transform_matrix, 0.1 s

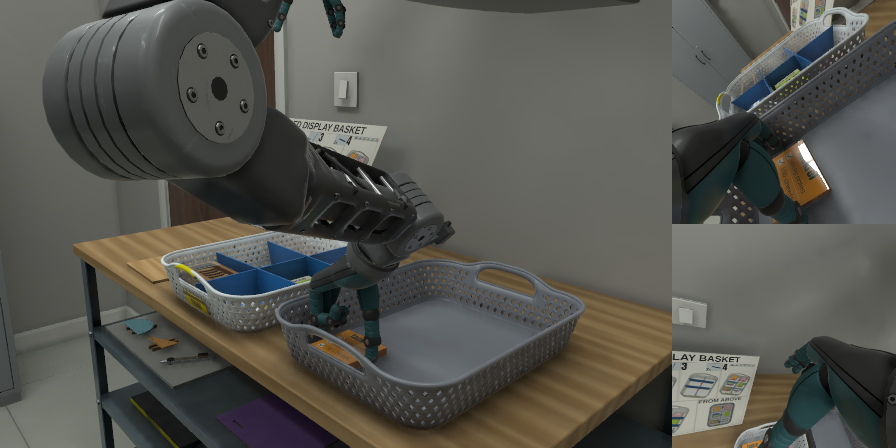R 542 -148 463, 9 2 -100, -54 -84 -7, 96, tips 15 -12 123, 21 106 124, 4 106 125, -13 107 122. L 138 112 25, 0 1 -100, -100 -1 0, 55, tips 15 1 125, 16 -95 126, 6 -44 74, -10 -40 66. Base. Camera -386 589 367, 73 -64 -25, -66 -75 0
right matrix: 0.834 -0.544 0.091 0.542 -0.547 -0.837 0.018 -0.148 0.067 -0.065 -0.996 0.463; gripper: 0.096; thumb: 0.015 -0.012 0.123; index: 0.021 0.106 0.124; middle: 0.004 0.106 0.125; ring: -0.013 0.107 0.122
left matrix: 0.012 -1.000 -0.001 0.138 -1.000 -0.012 0.007 0.112 -0.007 0.001 -1.000 0.025; gripper: 0.055; thumb: 0.015 0.001 0.125; index: 0.016 -0.095 0.126; middle: 0.006 -0.044 0.074; ring: -0.010 -0.040 0.066
base: 0.000 0.000 0.000

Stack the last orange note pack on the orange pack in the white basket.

right matrix: 0.834 -0.544 0.091 0.543 -0.547 -0.837 0.018 -0.148 0.067 -0.065 -0.996 0.463
left matrix: 0.011 -1.000 -0.001 0.138 -1.000 -0.011 0.006 0.112 -0.006 0.001 -1.000 0.017; gripper: 0.048; thumb: 0.015 -0.002 0.125; index: 0.015 -0.092 0.127; middle: 0.006 -0.043 0.072; ring: -0.010 -0.040 0.064
